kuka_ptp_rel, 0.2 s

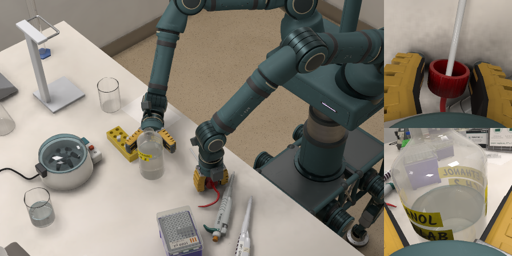R joints 25 66 16 83 99 52 15, 731 -122 997, 68 73 0, 73 -68 0, 87. L joints -18 65 -13 76 -12 45 90, 640 40 918, 0 0 -100, -94 35 0, 46. Torso joints 183. Camera 1452 915 2375, -45 -53 -72, -75 66 -2

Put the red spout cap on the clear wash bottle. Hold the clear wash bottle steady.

R: PTP_REL {A1 -0.02, A2 0.05, A3 -0.01, A4 -0.09, A5 -0.02, A6 -0.03, A7 0.05}
R: GRIP(65.0)
L: PTP_REL {A1 0.09, A2 0.07, A3 0.02, A4 -0.22, A5 0.02, A6 0.12, A7 -0.07}
L: GRIP(6.0)
